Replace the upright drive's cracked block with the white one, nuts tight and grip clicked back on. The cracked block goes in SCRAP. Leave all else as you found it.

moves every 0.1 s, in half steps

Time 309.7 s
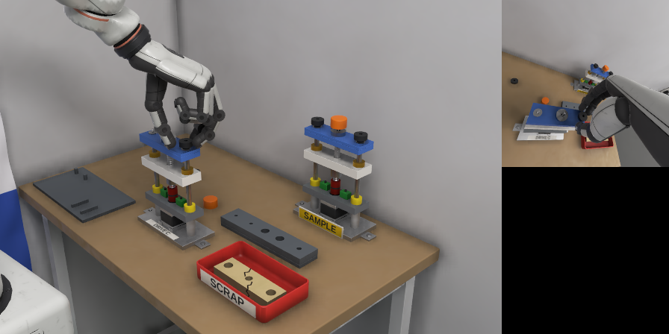C525 R471609516500600498593501537027t521542677i533591678m509591678r486557594l470555585e400497420

R501496498504446500500
R502496497504456500500
R502498497502464501500
R502498497502468501500
R503496499503470499500
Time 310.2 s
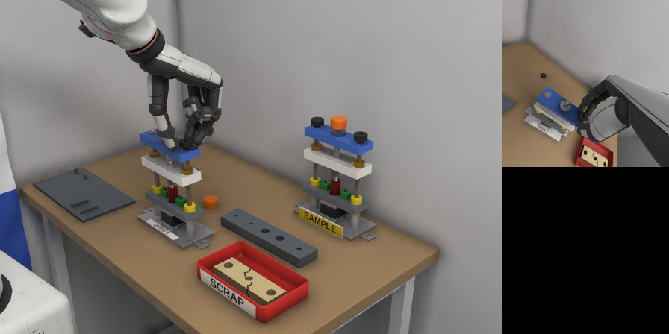C525 R471609516500600499570501571027t521542677i533591678m509591678r486557594l470555585e397497416

R503498499503472499500
R501498498502472501500
R502498497502470501500
R502498497502468501500
R501500498500466500500
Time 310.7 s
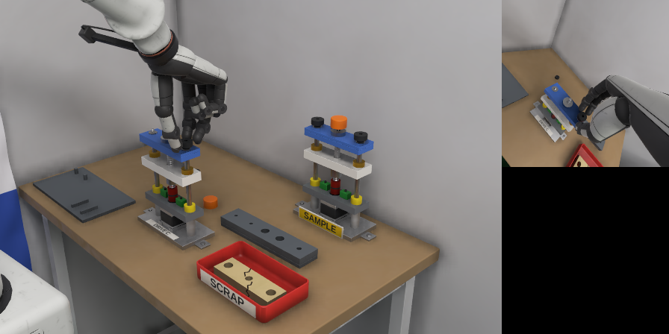C525 R471609515500600500548500588027t521542677i533591678m509591678r486557594l470555585e398497417

R501500498499462502500
R503496499501458503500
R503494499502450501500
R503492499502442501500
R501494498499432502500
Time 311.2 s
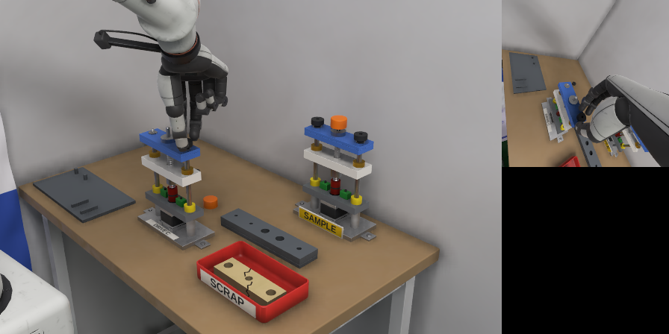C525 R472608516501600500506500600027t521542677i533591678m509591678r486557594l470555585e404497423

R503496499499422502500
R504498497499412502500
R504500497499402502500
R503502499498394503500
R503502499498390503500
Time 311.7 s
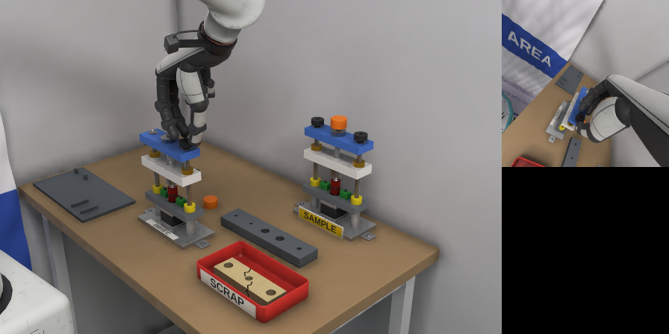C525 R472607516502600501436500577027t521542677i533591678m509591678r486557594l470555585e424502438

R503506499496408503500t500506500i500494500m500495500
R501512498495440502500
R499512497495468502500i500494500m500495500
R499508497t500501499i500497499m500500499
Rt501510497i499494497m500497498r500500497l500500498
